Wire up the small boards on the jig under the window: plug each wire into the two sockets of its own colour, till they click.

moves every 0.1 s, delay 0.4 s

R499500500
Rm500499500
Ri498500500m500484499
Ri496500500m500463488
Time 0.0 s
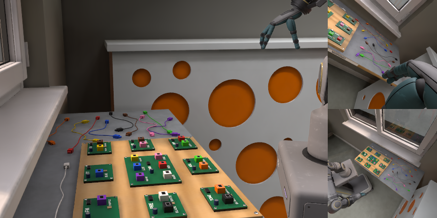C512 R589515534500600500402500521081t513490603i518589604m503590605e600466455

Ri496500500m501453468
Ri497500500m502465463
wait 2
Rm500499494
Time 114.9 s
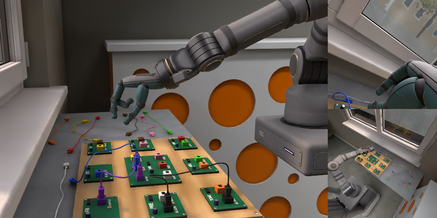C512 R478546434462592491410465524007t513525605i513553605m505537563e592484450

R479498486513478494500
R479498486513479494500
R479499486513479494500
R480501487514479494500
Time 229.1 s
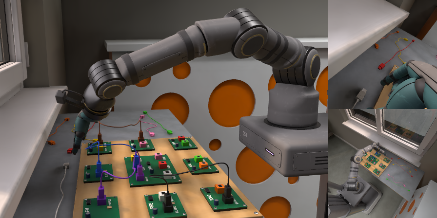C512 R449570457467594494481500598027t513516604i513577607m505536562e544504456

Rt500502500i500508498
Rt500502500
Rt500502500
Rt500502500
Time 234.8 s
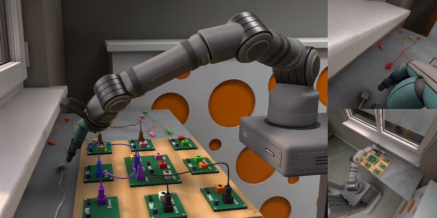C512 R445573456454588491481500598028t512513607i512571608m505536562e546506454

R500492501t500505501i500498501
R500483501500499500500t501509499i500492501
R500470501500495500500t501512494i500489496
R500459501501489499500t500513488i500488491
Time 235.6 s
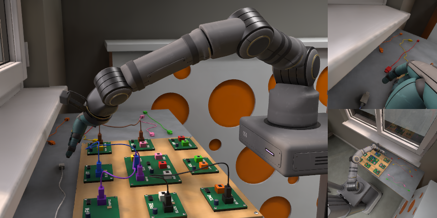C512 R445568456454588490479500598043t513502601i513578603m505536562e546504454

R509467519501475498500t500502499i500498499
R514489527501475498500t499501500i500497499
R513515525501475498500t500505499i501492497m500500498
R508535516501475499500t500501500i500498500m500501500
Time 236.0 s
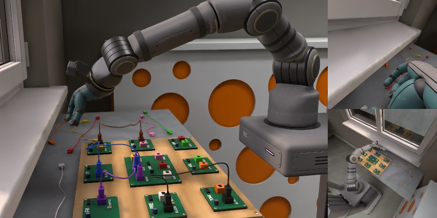C512 R446553456458589482459499591023t514514591i513565592m505536562e551492458

R499546507501475499500i500499500
R491551501500476499500t500503499i500496499m500500499
R484550499500480499500t500499500i500499500m500500501
R479548498500485499500t501500500i500502500
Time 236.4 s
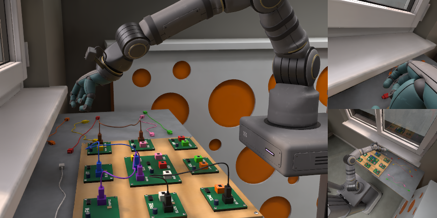C512 R449549463466590473437499578020t513516590i514561591m505536562e556480466

R478541497500491499500m500500501
R480534498
R485525498
R489518499
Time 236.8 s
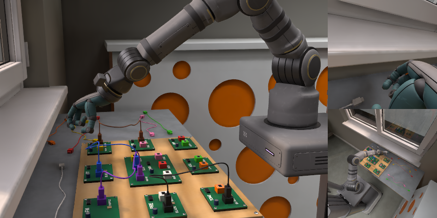C512 R447564463474591467420499560018t513517590i514559591m505537562e550481471

R493511499
hold
hold
hold
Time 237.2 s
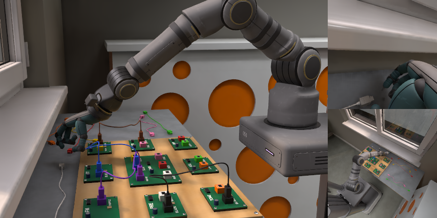C512 R441575462477591465417500556020t514517590i514562591m505537563e541489473

hold
R499504498500499500500t499499500i499501500
R499510495
R498514493500498501500
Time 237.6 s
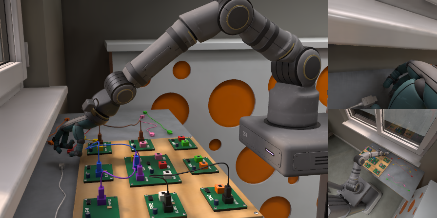C512 R440577462477591465417500556020t514517590i514562591m505537563e539492472

R498516492
R498514494
R498511495
R499511497
R499511498
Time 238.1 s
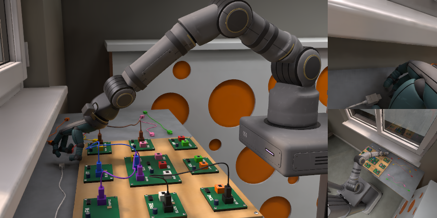C512 R440580460477591465416500555021t513516590i514563591m505537563e539494472

R500507499500500500500t498498500
hold
R501502500
Rt498497500
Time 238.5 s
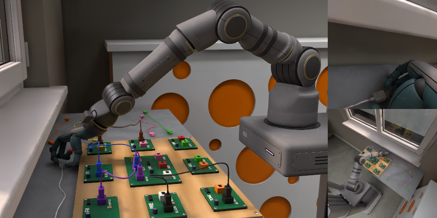C512 R439583459477591465416500554020t515517590i514563591m505537563e538497470

hold
Rt497497500
Rt498500500i500498500
Rt499502500i500496500
Rt500502500i501496500
Rt500503500i501496500
Rt500503500i501496500
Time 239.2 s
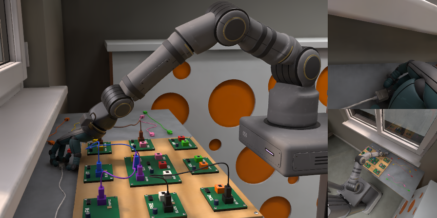C512 R439584458477591464416500555021t514516590i514563591m505537563e537498470

Ri500496501
Rt499503501i500496501
Rt499503500i500496500
Rt500503500i501495500
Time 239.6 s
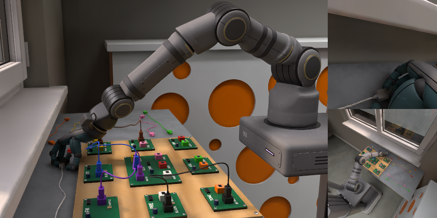C512 R439584458477591465416500555016t515519590i514559591m505537563e537498470

Rt499500500i500499500
Rt500503499i501496499m500500499
Rt500507498i501493497m500500497
Rt500510497i501491496
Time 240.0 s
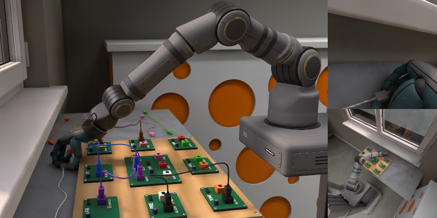C512 R439584458477591465416500554011t515522591i515554592m505537563e537498470

Rt500508497m500500497
Rm500500497
Rt500504499i501496499
Rt500503499i501497499m500500497
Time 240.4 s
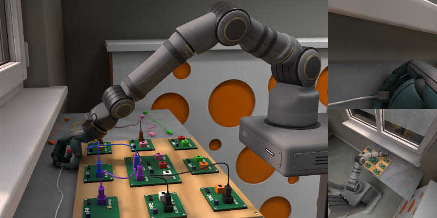C512 R439585458477591465416500554006t515525590i516550591m506537561e537498469

hold
R500499501m500500497
R500492501
R500484501m500501498
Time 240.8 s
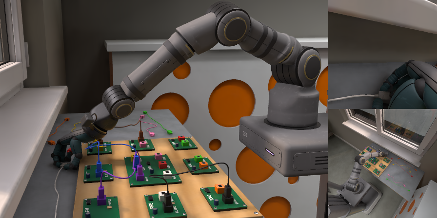C512 R439584458477591465416500554005t515526590i515549591m506537557e537498469

R500476500t500504499i500496499
R500471500
R503468499500497500500
R507469498500494500500
R514476496500487500500
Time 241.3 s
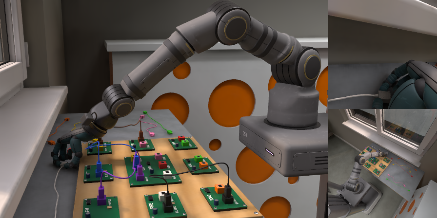C512 R439583458477591465416500554005t515526590i516549591m506537554e538497470

R520485494500481500500
R526493492500476499500
R529497490499474499500
R530498489499473500500
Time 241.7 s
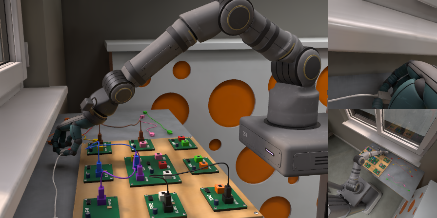C512 R440574458477591464415499553005t515526590i515549592m506538553e540491472

R530498489499473500500t500505498i501494497
R530498489500472500500t500506498
R530498489500472500500t500507497i501493496
R530498489499472500500t500508497i502492496m500500499
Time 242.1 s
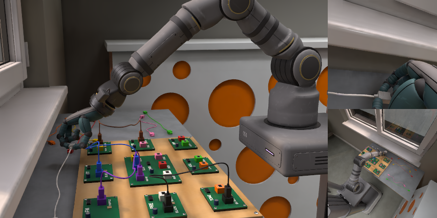C512 R447571456486591461406500534005t515526590i515549592m506538553e541484482

R529499489499473500500t500509496i502491495
R527502490499475500500t500510496
R523505491499478500500t501510496i501491495
R517511494499484500500
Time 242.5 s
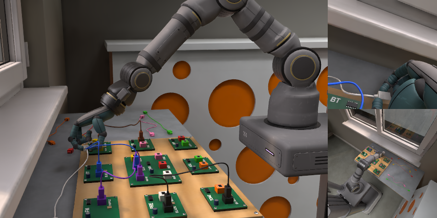C512 R456571452497591458400500507005t515526590i515549592m506538553e541482498

R510515496499490500500t501507497i501493497
R505518498t500505498i501495498
R502518499
R501514500m500500501
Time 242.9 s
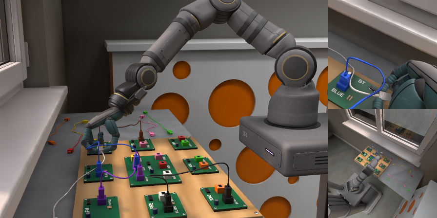C512 R465572449508591459402500480004t515527590i516548591m506538553e539486513

hold
hold
hold
hold
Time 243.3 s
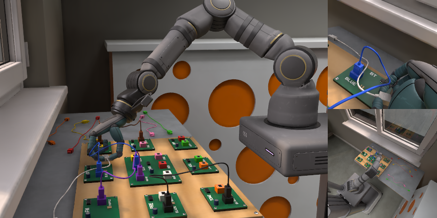C512 R468576448512591459404500472004t515527591i515548592m506538553e537490517

hold
hold
hold
hold
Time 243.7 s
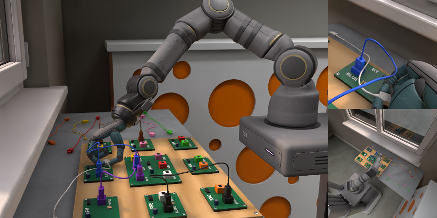C512 R468578448512590459404500472004t515527591i515548592m506538553e537491517

R501499501i501496498m500500501
R502498501t500502499i500500499m500499504
Rt499499500i499504500m500498506
Ri499505500m500499507
R500499500500499500500t499498500i499505500
R500498500t500499500i500503500m500500502
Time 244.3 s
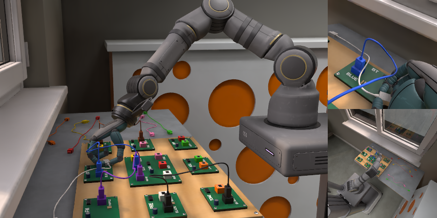C512 R468578448512591459404500472004t515527591i516548592m506538554e537491517

R499494502i500501500m500500501
R499488504
R498481507
R498475509e510496516
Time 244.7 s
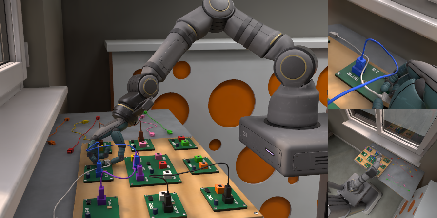C512 R468578448512591459404500471007t514525591i515554592m506536561e537491517

R498473509e510496516
R498475509
R498482506
hold
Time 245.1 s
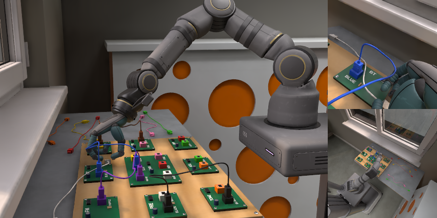C512 R468575449512591459404500471008t514525591i515554592m506536562e538490518

hold
hold
hold
hold
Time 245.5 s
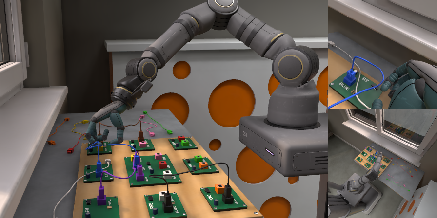C512 R467568452512591459404500471008t515525591i515554592m506536562e541489523

R500492500t500497500i500502500
R500483500499501500500
R500468501499504498500
R499456502499508495500
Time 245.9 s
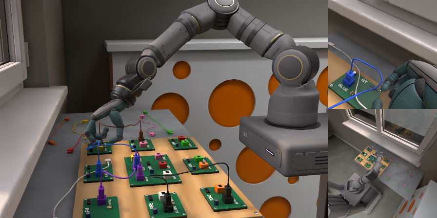C512 R467567452512591459404500471008t515525591i515554592m506536562e541489523

R497447508499513492500
R494445516498517489500
R487457533498519488500
R481473548497520487500
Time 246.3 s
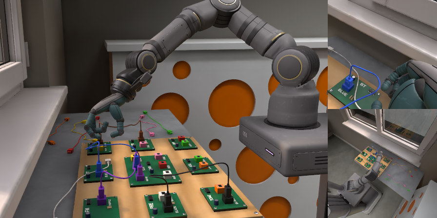C512 R467562452512590458404500473011t514522591i515556592m506536562e542487523

R476488560497521486500
R474498565497521486500
R476510562498521486500e492514512
R479523554498520487500
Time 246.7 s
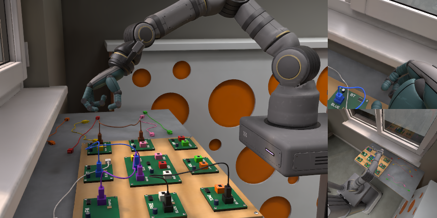C512 R465547457514588455401510489012t514522591i515556592m506536562e548480522

R486537537499517489500
R492546521499512492500
R497546509500507495500
R499540503500504498500
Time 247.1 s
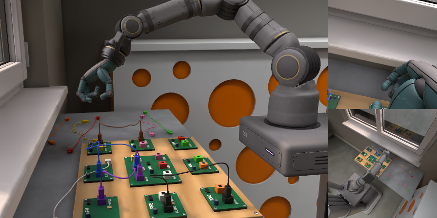C512 R458546475516584449404524510012t514522591i515556592m506536562e548482525

R500530501
R500522500
hold
R500507500
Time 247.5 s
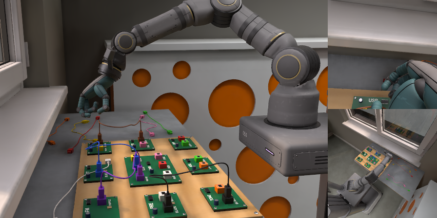C512 R455559482517582446408533522012t514522591i515556592m506536562e544487526

hold
hold
hold
hold
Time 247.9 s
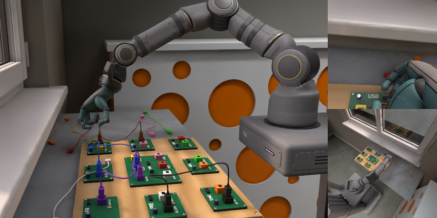C512 R455566483516582446408533523012t515522591i515556592m506536562e542490526

R500491500
R500481500
R500466500
R500456500
R500453500
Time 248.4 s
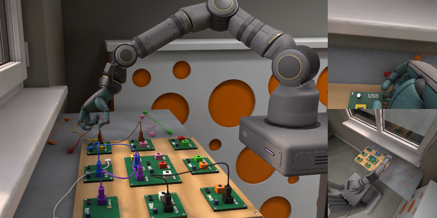C512 R455566483516582446408533523012t515522591i515556592m506536562e542490526

R500457500e510489499
R500466500
R500474500
R500484500
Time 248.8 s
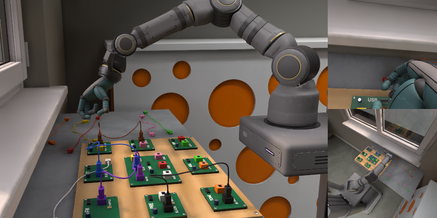C512 R455557483516582446408533523012t515522591i515556592m506536562e544487526

hold
hold
hold
hold
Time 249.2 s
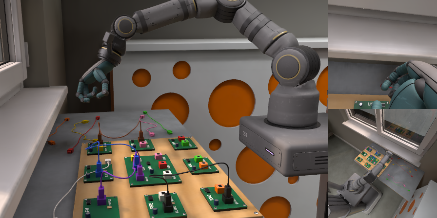C512 R455546483516583446408533523012t515522591i515556592m506536562e546484525

hold
B499505500
B499513500
B498524500
B497534500
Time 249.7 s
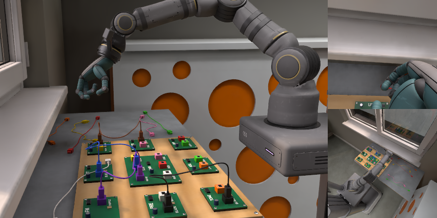C512 R455545483516582446408533523012t515522591i515556592m506536562e547483525

B495543500
B494551500
B494558500
B493565501
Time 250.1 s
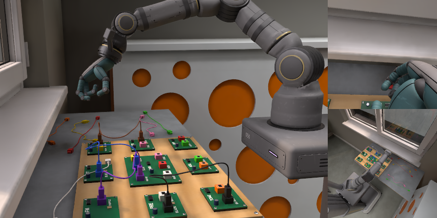C512 R457545477516582446408533523012t515522591i515556592m506536562e548483521

B493570501
B492573500
B493575500
B492576500
